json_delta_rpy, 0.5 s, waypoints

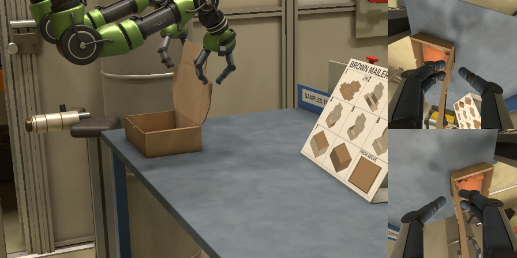R 540 -183 224, -10 31 -95, -97 20 16, 25, tips 0 -21 145, 12 20 146, -12 22 146. L 561 150 224, -13 -30 -94, 98 8 -16, 24, tips 0 20 145, 12 -21 146, -12 -20 146. Base. Camera -191 -1828 536, 37 90 -25, 92 -39 -4

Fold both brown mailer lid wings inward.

{"right": {"position": {"x": -2.1, "y": 7.5, "z": -23.4}, "grip": 0.10, "thumb": {"thumb_x": 0.0, "thumb_y": 6.5, "thumb_z": 0.9}, "index": {"index_x": 0.0, "index_y": -7.2, "index_z": 0.8}, "middle": {"middle_x": 0.0, "middle_y": -6.1, "middle_z": 0.7}}, "left": {"position": {"x": -3.6, "y": -7.4, "z": -23.3}, "rotation": {"roll": 0.0, "pitch": -0.1, "yaw": 0.0}, "grip": 0.11, "thumb": {"thumb_x": 0.0, "thumb_y": -4.5, "thumb_z": 1.0}, "index": {"index_x": 0.0, "index_y": 4.8, "index_z": -0.1}, "middle": {"middle_x": 0.0, "middle_y": 5.1, "middle_z": 0.5}}, "base": {"forward": 0.0, "left": 0.1, "turn_left": 0.0}}
